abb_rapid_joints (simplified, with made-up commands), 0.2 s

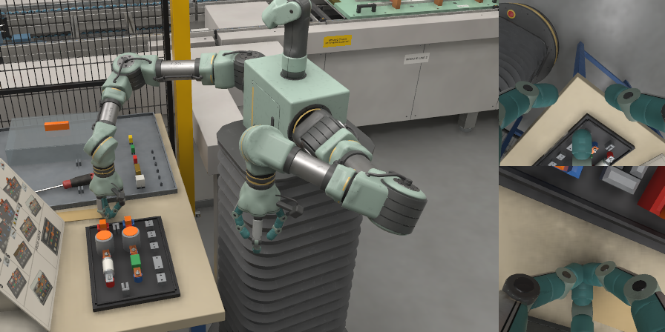R joints 86 37 -111 95 -118 79 -125, 502 -205 875, -1 0 -100, 96 -29 -1, 0, tips 0 -5 147, 5 4 146, -5 4 146. L joints 145 78 -119 131 -111 126 68, 302 371 1158, 0 0 -100, 50 87 0, 44, tips 0 30 146, 26 -15 146, -26 -15 147. Torso joints 430. Base. Camera 777 1275 2027, -37 -75 -56, -90 43 3
T_ROB_R: MoveAbsJ [86.2,36.8,-111.1,95.3,-117.7,79.3,-125.5], v10, fine, tool0;
T_ROB_R: g_MoveTo 0.0;
T_ROB_R: Set_thumb [0.0,-5.2,146.5];
T_ROB_R: Set_index [5.2,3.6,146.4];
T_ROB_R: Set_middle [-5.2,3.5,146.4];
T_ROB_L: MoveAbsJ [144.6,77.8,-119.5,130.8,-110.6,126.1,68.1], v10, fine, tool0;
T_ROB_L: g_MoveTo 44.3;
T_ROB_L: Set_thumb [0.0,30.0,146.4];
T_ROB_L: Set_index [26.4,-15.4,146.5];
T_ROB_L: Set_middle [-26.0,-14.9,146.8];
Set_torso [429.6];
Set_base [0.0,0.0,0.0];

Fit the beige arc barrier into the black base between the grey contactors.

T_ROB_R: MoveAbsJ [86.1,36.3,-111.0,94.1,-117.4,79.1,-126.1], v30, fine, tool0;
T_ROB_R: g_MoveTo 30.7;
T_ROB_R: Set_thumb [0.0,18.3,130.5];
T_ROB_R: Set_index [-22.8,-13.1,121.9];
T_ROB_R: Set_middle [22.8,-13.2,121.9];
T_ROB_L: g_MoveTo 44.6;
T_ROB_L: Set_thumb [0.0,30.1,146.4];
T_ROB_L: Set_index [27.0,-15.5,146.6];
T_ROB_L: Set_middle [-26.7,-15.4,146.8];
